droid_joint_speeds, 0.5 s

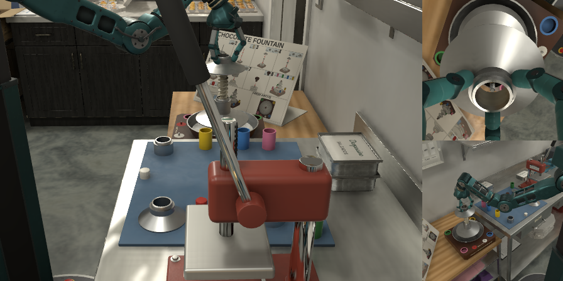R joints -61 53 75 -26 -96 -149, 403 478 1074, 1 0 -100, -94 -33 -1, 47, tips 0 -32 153, 27 16 153, -27 16 153. Torso joints 710. Base. Camera 916 -831 1458, -35 83 -43, 92 39 0

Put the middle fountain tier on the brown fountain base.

[0.00, -0.03, -0.01, 0.00, 0.03, 0.02, 0.78, 0.000, 0.000, 0.000, 0.000, 0.000, 0.000, 0.000, 0.000, 0.000, 0.000, 0.000, 0.000, 0.000]
